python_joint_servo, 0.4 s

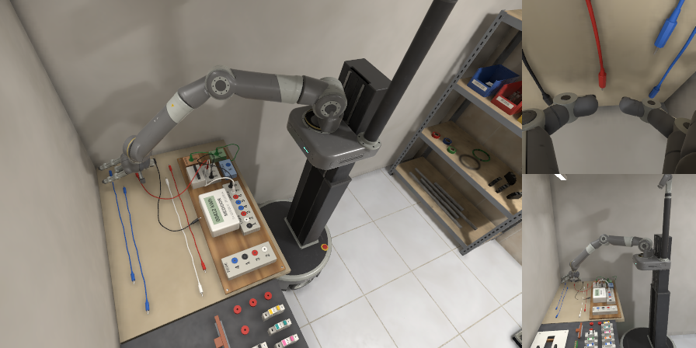R joints 24 80 22 57 124 -52 -140, 783 -283 909, 17 -46 -87, 99 8 15, 25, tips 0 -26 158, 30 123 159, 0 23 160, -30 125 157. Torso joints 969. Base. Camera 702 679 1952, -34 -55 -76, -91 40 11
arm.servo_j([0.415, 1.388, 0.377, 0.998, 2.168, -0.914, -2.436])
arm.gripper.move(0.025)
arm.move_thumb(0.000, -0.026, 0.158)
arm.move_index(0.030, 0.123, 0.159)
arm.move_middle(0.000, 0.023, 0.160)
arm.move_ring(-0.030, 0.125, 0.157)
torso.move(0.969)
base.move(0.000, 0.000, 0.000)

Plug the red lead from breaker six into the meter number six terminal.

arm.servo_j([0.410, 1.394, 0.369, 1.002, 2.150, -0.895, -2.425])
arm.move_thumb(0.000, -0.025, 0.158)
arm.move_index(0.030, 0.125, 0.157)
